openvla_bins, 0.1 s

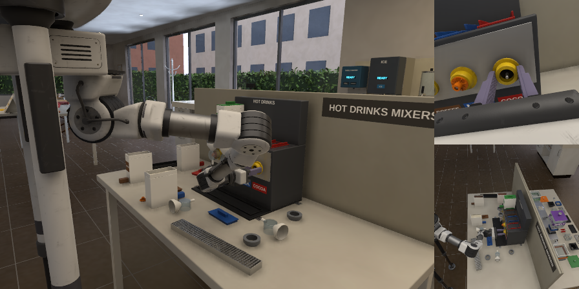R 145 94 1133, 80 -14 59, 60 17 -78, 37. Base. Camera 1246, 0 -98 -21

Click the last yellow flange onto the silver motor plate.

131 128 130 128 128 128 0 128 128 128
